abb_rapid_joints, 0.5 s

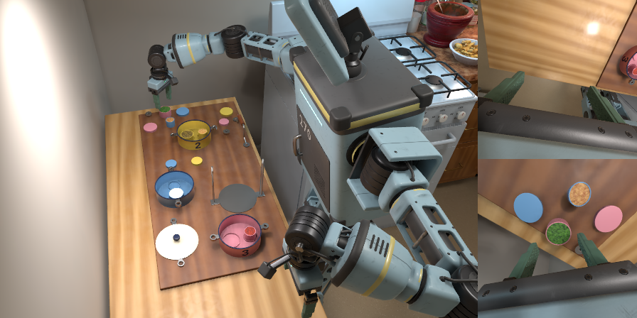R joints 85 61 -89 52 92 -76 -149, 485 -610 80, 1 0 -100, 66 75 1, 68. L joints 107 92 -83 130 100 -102 39, 277 420 266, -1 0 -100, 0 -100 0, 110. Torso joints 510. Base. Camera 513 839 1097, -17 -70 -69, -97 23 0
T_ROB_R: MoveAbsJ [85.0,61.1,-88.5,51.6,91.5,-76.4,-148.8], vmax, fine, tool0;
T_ROB_R: g_MoveTo 68.1;
T_ROB_L: MoveAbsJ [107.5,92.2,-83.2,130.4,99.7,-101.9,38.9], vmax, fine, tool0;
T_ROB_L: g_MoveTo 110.0;
Set_torso [510.0];
Set_base [0.0,0.0,0.0];

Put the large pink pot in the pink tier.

T_ROB_R: MoveAbsJ [82.5,60.3,-88.3,51.2,91.5,-74.0,-148.5], vmax, fine, tool0;
Set_base [-0.2,0.0,0.0];
